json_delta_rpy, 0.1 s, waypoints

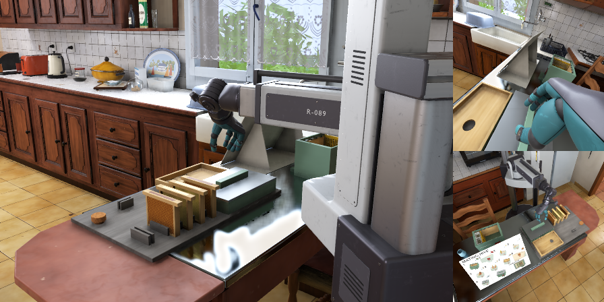R 566 299 178, 31 21 -93, 55 -83 0, 39, tips 15 21 122, 21 75 123, 4 74 123, -12 75 120, -28 76 107. Base. Camera -692 563 550, 93 -21 -29, -22 -98 0

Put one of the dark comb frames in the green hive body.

{"arm": {"position": {"x": -21.6, "y": 22.6, "z": -6.7}, "rotation": {"roll": -1.9, "pitch": 2.6, "yaw": 3.7}, "thumb": {"thumb_x": -0.1, "thumb_y": 0.3, "thumb_z": -0.1}, "index": {"index_x": 0.0, "index_y": 0.3, "index_z": 0.0}, "middle": {"middle_x": 0.0, "middle_y": -0.8, "middle_z": 0.0}, "ring": {"ring_x": 0.0, "ring_y": 0.4, "ring_z": 0.0}, "little": {"little_x": 0.0, "little_y": 0.0, "little_z": 0.1}}}
